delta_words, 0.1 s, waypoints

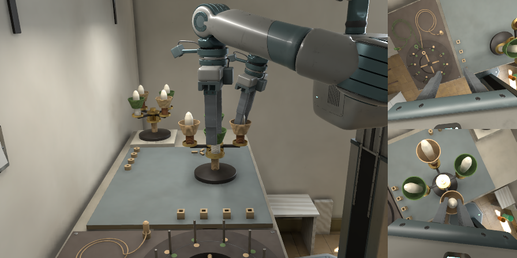R 149 341 1111, -22 96 15, 58 0 82, 27. L 40 270 773, 0 100 0, 21 0 98, 70. Base. Camera 564, -1 31 95, 100 3 0

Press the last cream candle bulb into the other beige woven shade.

R left 2 up 4 away 1 tipright 1 close 27 L away 1 tipaway 0 B500500500
